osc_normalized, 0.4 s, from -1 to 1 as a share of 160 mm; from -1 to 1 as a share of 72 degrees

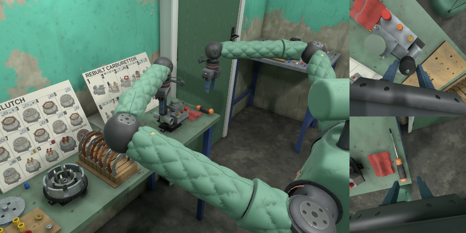R 732 -369 972, 0 0 -100, -2 -100 0, 46. L 807 -72 956, 0 0 -100, -44 90 0, 48. Base. Camera 49 835 1626, 52 -68 -52, -79 -61 2

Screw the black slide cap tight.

[0.000, 0.000, 0.000, 0.000, 0.000, 0.000, 0.17, 0.002, 0.001, 0.002, 0.001, 0.000, 0.531, 0.86, 0.000, 0.000, 0.000]
